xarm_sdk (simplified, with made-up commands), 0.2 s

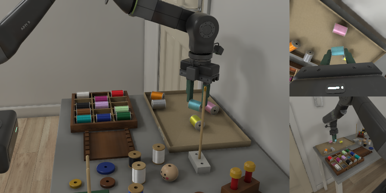R 729 -68 63, 0 0 -100, 58 -82 0, 42. Base. Camera 357 -985 471, 20 90 -38, 98 -22 1
arm.set_servo_cartesian([728.5, -67.9, 62.8, 180.0, 0.1, 35.1])
arm.set_gripper_position(328)
base.move(0.0, 0.0, 0.0)

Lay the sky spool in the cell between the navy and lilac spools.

arm.set_servo_cartesian([712.3, -64.8, 82.8, 179.8, 0.0, 38.2])
arm.set_gripper_position(304)
base.move(0.1, 0.0, 0.0)
